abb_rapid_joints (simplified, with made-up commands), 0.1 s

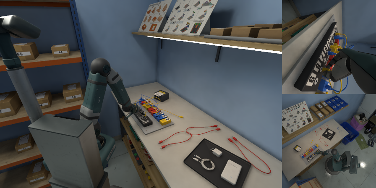R joints 23 16 143 -31 -60, 472 -202 68, 20 -66 -73, 94 35 -5, 1, tips 15 36 124, 16 59 125, 7 45 63. Torso joints 603. Base. Camera -438 -438 742, 86 25 -45, 26 -96 -3
MoveAbsJ [23.5,16.0,142.8,-31.1,-59.9], v10, fine, tool0;
g_MoveTo 0.6;
Set_thumb [15.4,36.1,123.6];
Set_index [15.8,58.6,124.9];
Set_middle [6.5,44.9,63.0];
Set_torso [603.1];
Set_base [0.0,0.0,0.0];

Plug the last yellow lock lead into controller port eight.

MoveAbsJ [23.6,16.6,142.5,-31.0,-60.0], v30, fine, tool0;
g_MoveTo 0.0;
Set_thumb [18.4,49.4,119.3];
Set_index [17.8,44.5,119.8];
Set_middle [6.5,45.0,63.0];
